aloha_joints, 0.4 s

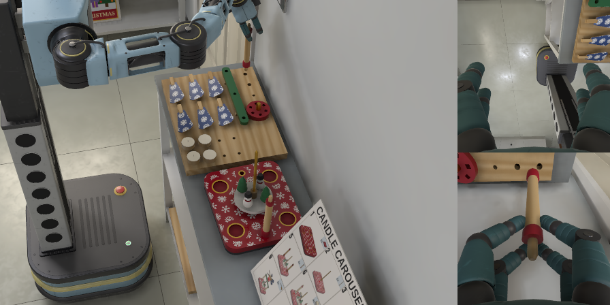R joints 89 1 -89 64 68 -80 -26, 594 49 208, 38 1 -92, -2 100 0, 13, tips 19 -16 130, 19 13 130, -19 5 130, -19 -6 130. L joints 110 65 -89 117 -73 103 -37, 402 256 319, 0 0 -100, 0 -100 0, 112, tips 19 66 131, 19 -66 131, -19 -66 131, -19 66 131. Torso joints 726. Base. Camera 125 -1450 1475, 17 63 -76, 97 -22 4
[1.928, 1.140, -1.558, 2.036, -1.282, 1.802, -0.639, 1.00, 0.019, 0.066, 0.131, 0.019, -0.066, 0.131, -0.019, -0.066, 0.131, -0.019, 0.066, 0.131, 1.552, 0.020, -1.547, 1.123, 1.194, -1.399, -0.461, 0.11, 0.019, -0.016, 0.130, 0.019, 0.013, 0.130, -0.019, 0.005, 0.130, -0.019, -0.006, 0.130, 0.726, 0.000, 0.000, 0.000]

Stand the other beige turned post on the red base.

[1.926, 1.143, -1.559, 2.038, -1.284, 1.800, -0.640, 1.00, 0.019, 0.066, 0.131, 0.019, -0.066, 0.131, -0.019, -0.066, 0.131, -0.019, 0.066, 0.131, 1.565, 0.399, -1.518, 1.558, 1.208, -1.475, -0.374, 0.00, 0.019, -0.006, 0.127, 0.019, -0.001, 0.124, -0.019, -0.008, 0.123, -0.019, 0.008, 0.123, 0.727, 0.000, 0.000, 0.000]
